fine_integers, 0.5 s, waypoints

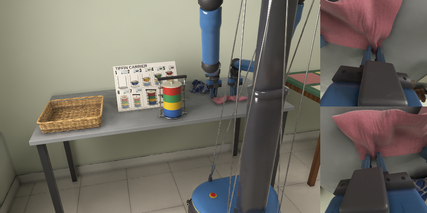R 447 -137 14, 0 0 -100, 1 100 0, 20. L 456 14 13, 0 0 -100, 1 100 0, 17. Base. Camera -1108 702 715, 89 -17 -42, -21 -98 -4
44724,-13693,1363,209,31379,-34,1977,45626,1394,1337,-106,-31410,-49,1665,0,0,0

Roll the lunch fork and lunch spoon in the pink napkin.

44729,-12829,1131,203,31458,32,987,45581,534,1108,-113,-31376,22,293,-43,12,-1
